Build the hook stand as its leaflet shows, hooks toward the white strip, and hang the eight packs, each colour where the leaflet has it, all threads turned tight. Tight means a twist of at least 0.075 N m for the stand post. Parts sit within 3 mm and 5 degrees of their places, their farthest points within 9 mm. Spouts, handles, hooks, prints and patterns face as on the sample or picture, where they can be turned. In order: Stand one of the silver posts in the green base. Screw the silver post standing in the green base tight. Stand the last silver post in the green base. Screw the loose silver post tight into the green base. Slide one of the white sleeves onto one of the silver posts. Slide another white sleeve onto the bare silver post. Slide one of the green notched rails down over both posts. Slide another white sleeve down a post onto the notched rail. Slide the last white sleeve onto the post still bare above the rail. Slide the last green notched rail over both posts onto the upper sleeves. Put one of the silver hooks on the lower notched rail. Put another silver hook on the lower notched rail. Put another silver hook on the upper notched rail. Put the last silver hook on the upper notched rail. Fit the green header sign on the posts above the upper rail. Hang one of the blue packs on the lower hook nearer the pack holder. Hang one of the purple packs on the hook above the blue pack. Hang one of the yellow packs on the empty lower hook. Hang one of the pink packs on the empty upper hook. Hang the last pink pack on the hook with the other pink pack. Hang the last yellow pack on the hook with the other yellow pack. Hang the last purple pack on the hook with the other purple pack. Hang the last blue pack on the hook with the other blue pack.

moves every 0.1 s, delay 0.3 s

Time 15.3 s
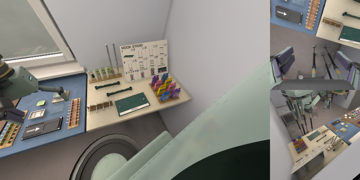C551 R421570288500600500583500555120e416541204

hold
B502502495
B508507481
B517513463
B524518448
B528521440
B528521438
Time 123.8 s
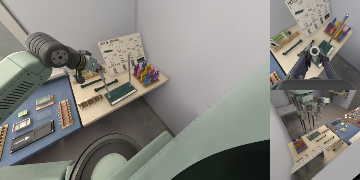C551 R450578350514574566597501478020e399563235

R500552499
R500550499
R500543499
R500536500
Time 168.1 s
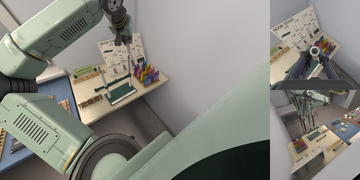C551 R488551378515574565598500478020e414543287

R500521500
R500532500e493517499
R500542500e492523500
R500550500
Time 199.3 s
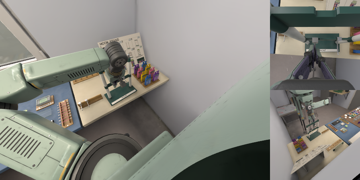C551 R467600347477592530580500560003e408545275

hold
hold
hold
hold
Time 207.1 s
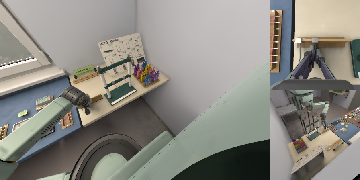C551 R415639332478591534584500554003e400578225

R500490500
R501480500
R504473499e500489499
R509470497500499500500e500487499
R519466496e500482504
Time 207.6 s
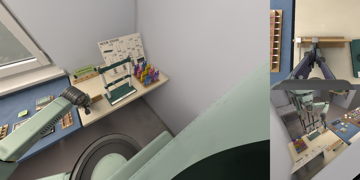C551 R415638332478591534584500554003e400577225

R529463495499499500500e499478510
R535464495499499500500
R539464496499499499500
R541464498499499499500
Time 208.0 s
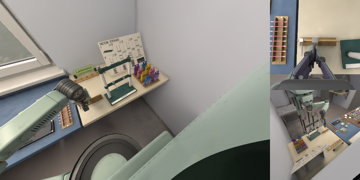C551 R420625330478591534584500555003e400570225

R541465501499499499500
R540466504
R541465507500499499500
R540465510
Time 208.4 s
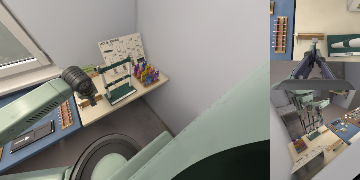C551 R436609329477592533583500556003e400560233

R539466513499499499500
R538467517e516471545
R537466521500499500500e515483552
R534468525e517487551
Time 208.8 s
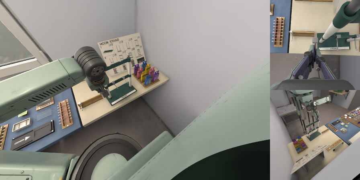C551 R452594331477592532582500557003e402547248

R532470529500499500500
R529470533500499500500e525485545
R527472536501499500500e524494546
R522478537e523495539
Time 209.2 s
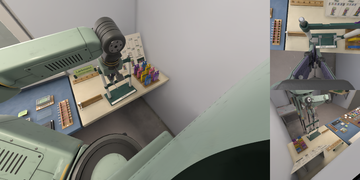C551 R468580340477592531581500558003e409537268

R517485534501499500500e522492529
R511496524
R505507515
R501510507
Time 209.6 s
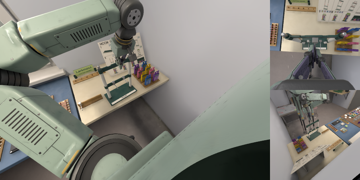C551 R480568354477593530580501560003e420532287

R500508503501500500500
R500504500
hold
hold
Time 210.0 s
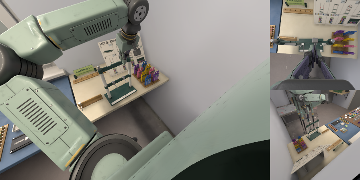C551 R483569362477592531580500560003e424532293

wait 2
R500501500
R500503500
R500505500
R500506500
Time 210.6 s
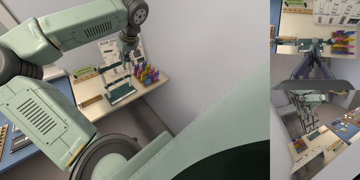C551 R483570362477592531580500560003e424532293

R500506500
R500506500
R500506500501500500500
R500505500
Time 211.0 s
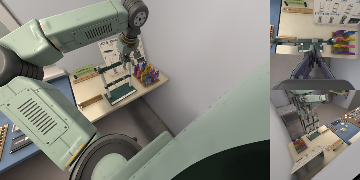C551 R483572362477592531580500560003e424533293

R500505500
R500506500
R500506500
R500506500
